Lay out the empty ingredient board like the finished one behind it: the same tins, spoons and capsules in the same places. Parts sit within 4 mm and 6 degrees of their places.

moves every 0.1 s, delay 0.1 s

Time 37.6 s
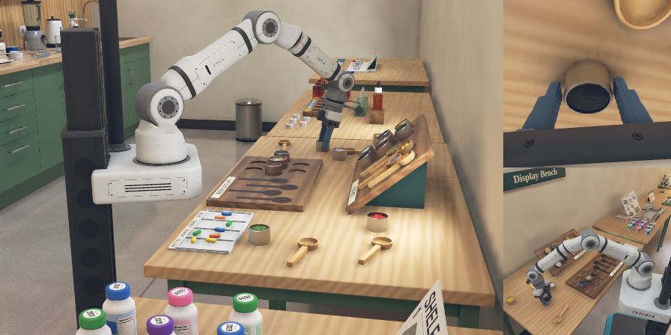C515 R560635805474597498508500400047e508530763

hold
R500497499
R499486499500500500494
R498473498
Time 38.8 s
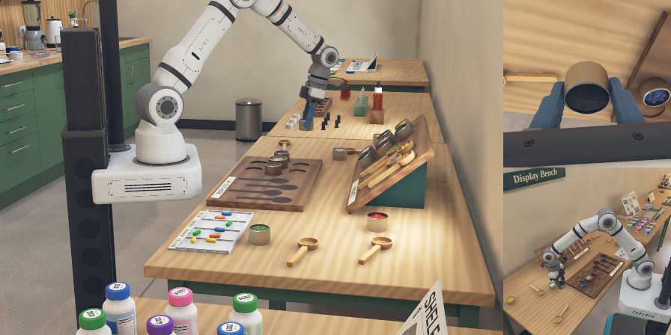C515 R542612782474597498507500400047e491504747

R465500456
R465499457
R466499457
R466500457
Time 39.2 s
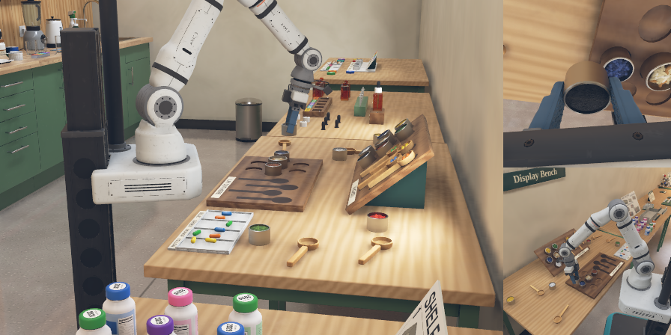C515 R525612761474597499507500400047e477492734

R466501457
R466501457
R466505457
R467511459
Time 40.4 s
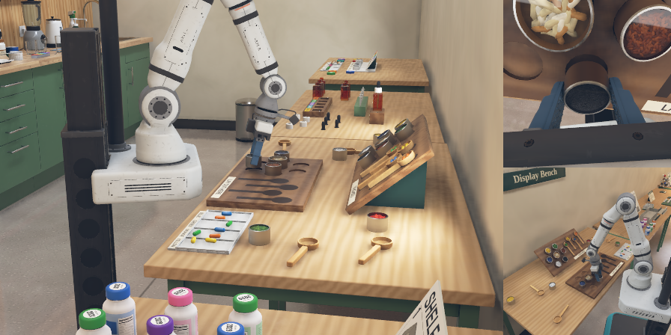C515 R500628729474597498508500400047e472488723

R500504500
R500507500
R500509500
R500508500
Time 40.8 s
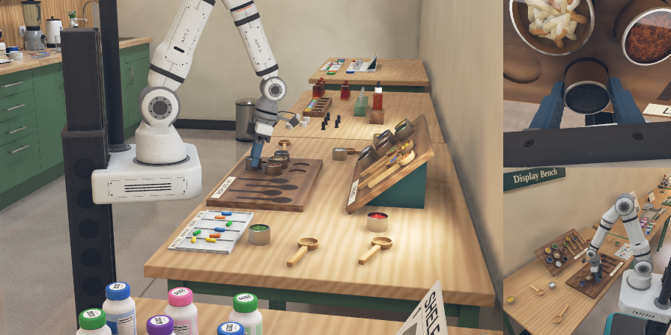C515 R500630729474597498508500400047e474489723

hold
R500501500
hold
hold
R500500500501500500516
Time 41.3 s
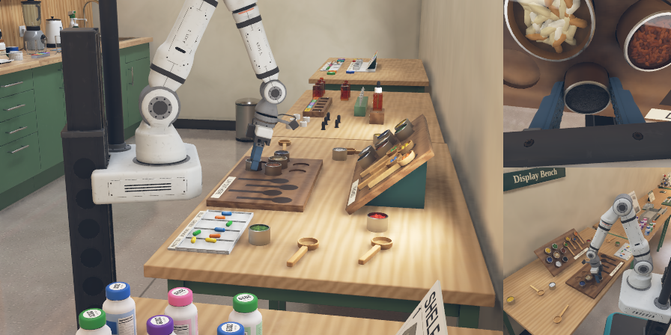C515 R500631729474597498508500400047e477490724

hold
hold
hold
R500498500
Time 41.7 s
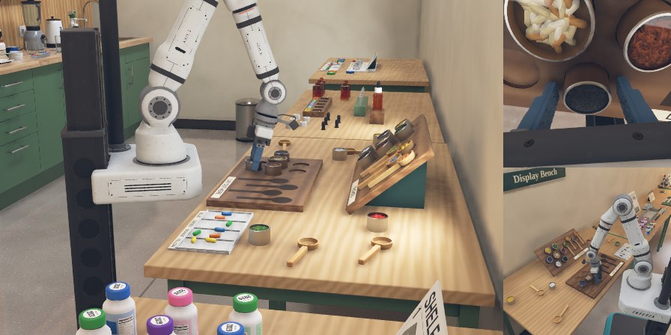C515 R500632729474597499507501400063e477490723

R500487499
R500474496500500499500
R499467484
R500466470500500498500
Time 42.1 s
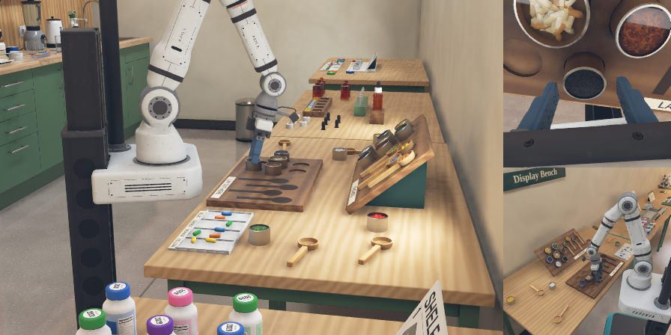C515 R500624728475597499508501400063e470487722

R501474458500500498500
R500484451499500498500
R501493447499500498500
R501498446499500497500
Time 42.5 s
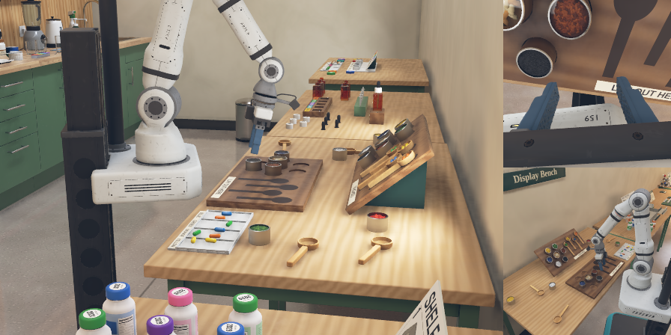C515 R501614709478598499507501400063e457483715

R501500445500499497500
R501501445500499497500
R501501445499500497500
R501501446499500497500
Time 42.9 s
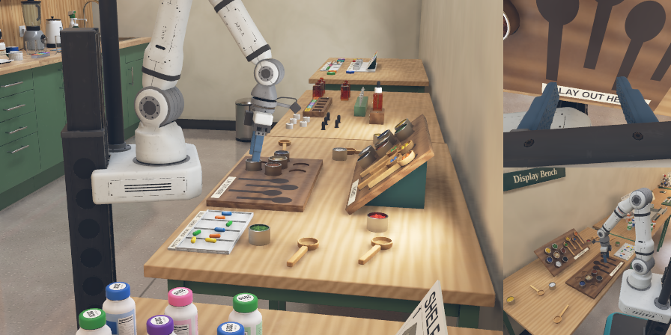C515 R501614686483599500508501400063e457483708

R501500446499500497500
R502501445499500497500
R502501445499500497500
R501501445499500497500
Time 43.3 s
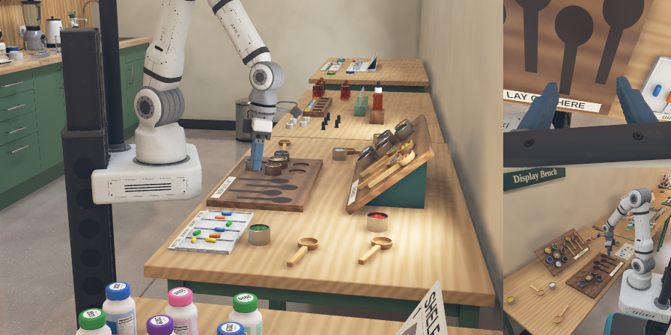C515 R502614660488599500508501400063e460486697

R501501445500500497500
R501501445500500497500
R502501445499500497500
R502500446499500497500
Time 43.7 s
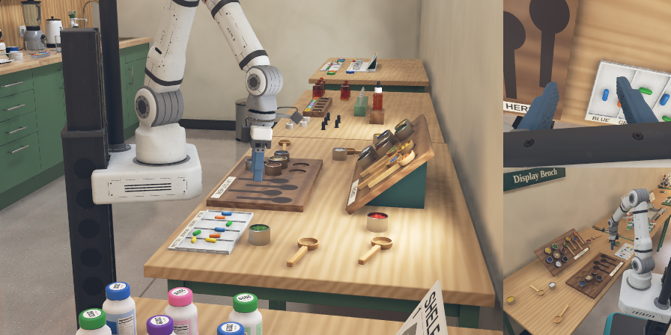C515 R502614639492600500508501400063e462489688

R501500446500499497500
R501501446500500497500
R501503446499500497500
R501506447499500497500
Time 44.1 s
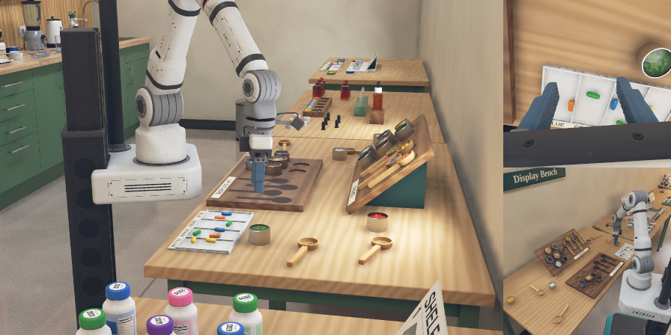C515 R503614615497600501508501400063e464494675

R501513451
R501520458500500498500
R501524472
R500522486
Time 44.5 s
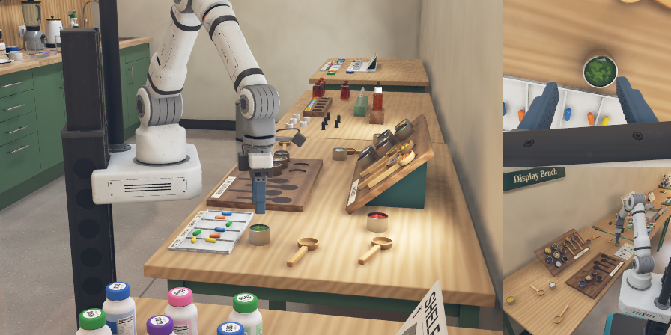C515 R503621596500600501508501400063e467504661

R501513495
R501505499
hold
hold
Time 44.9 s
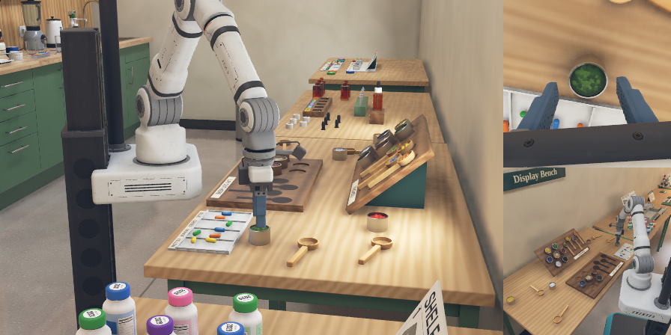C515 R504626593500600501508501400063e468508656

hold
hold
R500510500
R500520499
R500522499
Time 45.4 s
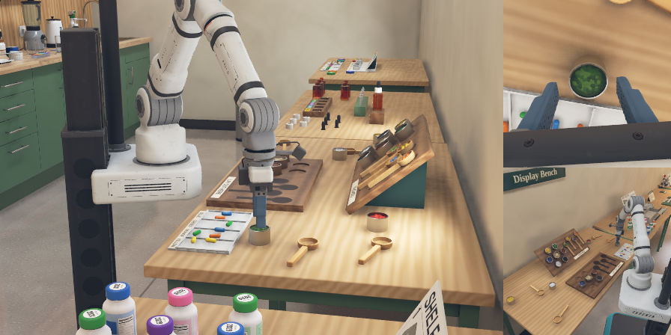C515 R504627593500600500508500400063e469509656

R500516499499500499500
R500508500
R500503500500500500500
hold
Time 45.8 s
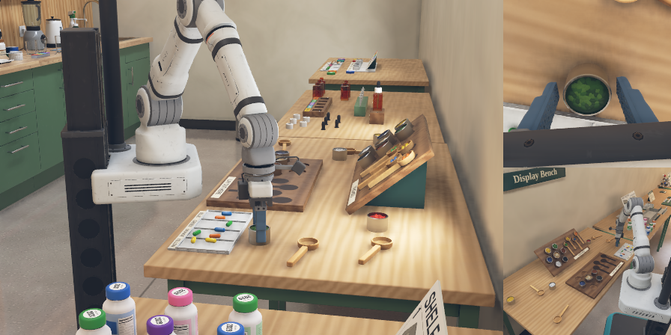C515 R504635593501600500508500400063e470512653

hold
R500499500500500500479
hold
hold
hold
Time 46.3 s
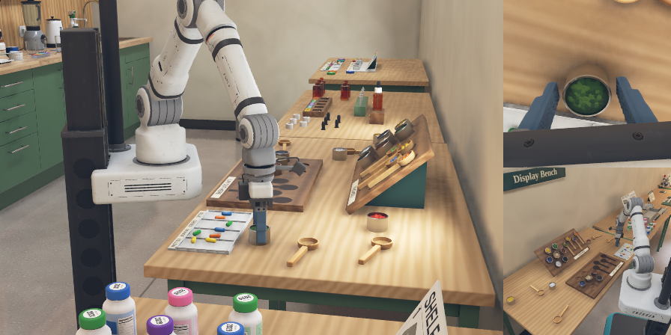C515 R504635593501600500508500400057e470512653

hold
hold
R500498501
R500488503500500500494
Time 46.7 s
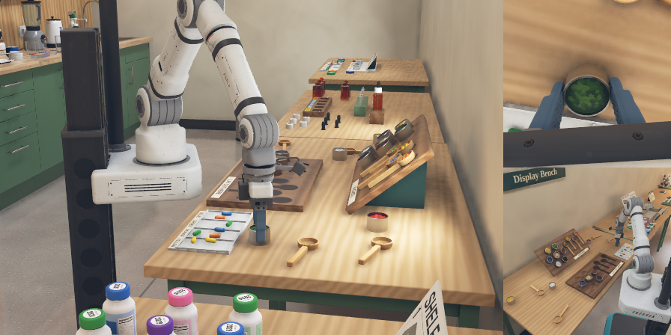C515 R504635593501600500508500400047e470512653

R502477508
R506475524
R509479540
R511487549
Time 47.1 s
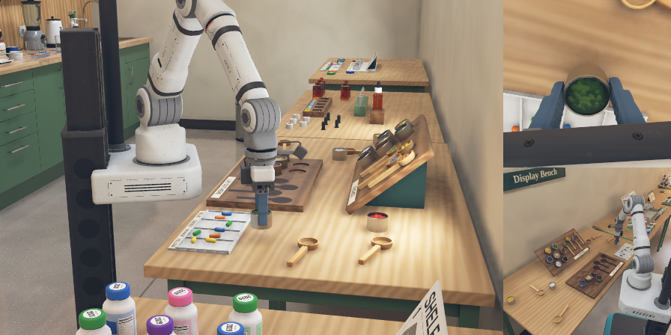C515 R506625603501600500508500400047e469504662

R512493552
R513498553
R513499553
R512500553
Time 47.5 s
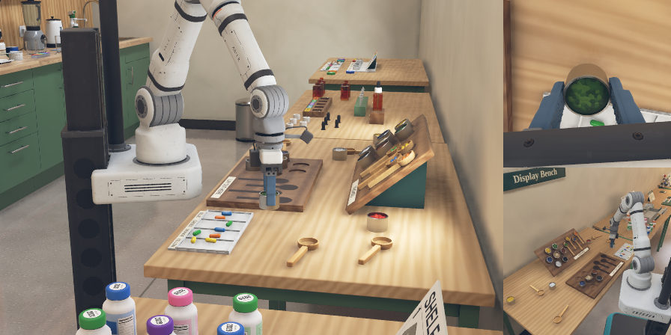C515 R511623623500600500508499400047e469498672

R512500553
R512500553
R512500552
R513500552
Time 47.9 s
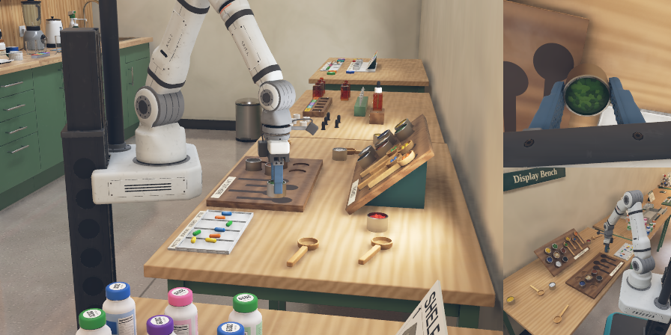C515 R516623646500600499508499400047e470493684

R513500553
R513499553
R512499553
R513500552
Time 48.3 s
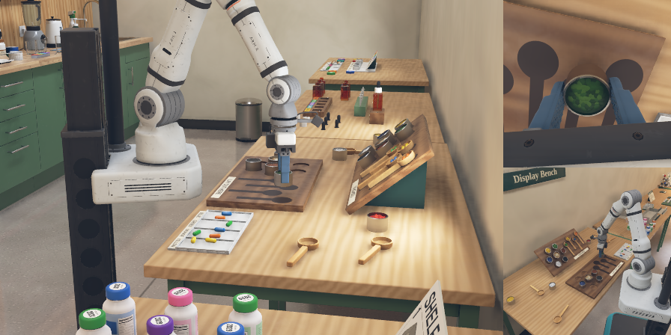C515 R522623672500600499508499400047e472490698

R513500552
R513500553
R513500553
R513500553
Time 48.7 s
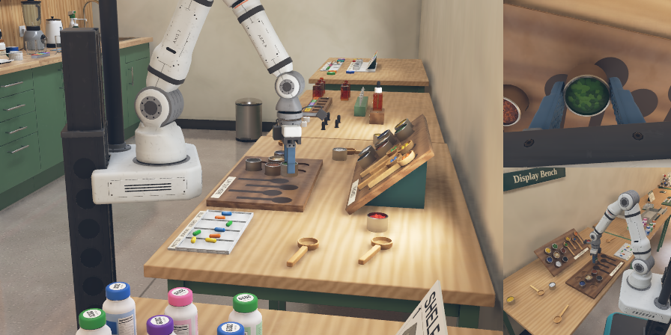C515 R526623692500600499508499400047e473489705

R513501552
R512503550
R511505546
R509509535
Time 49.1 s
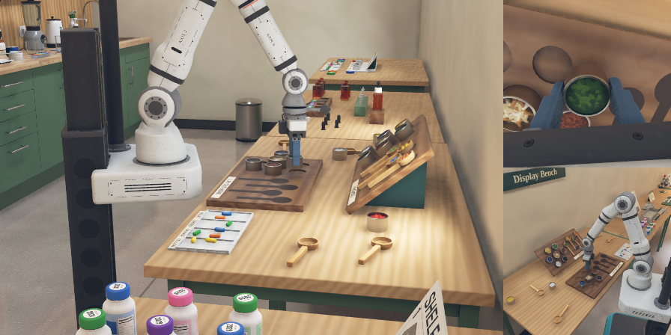C515 R531624714500600499508499400047e476489714

R507511523
R504507511
hold
hold
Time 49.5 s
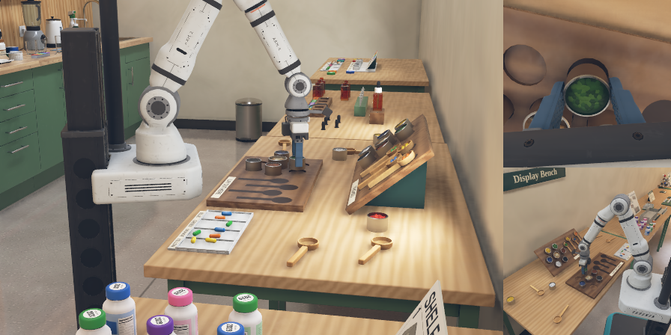C515 R533628723500600500508500400047e480492719

hold
R501504499
R501508499
R501509499
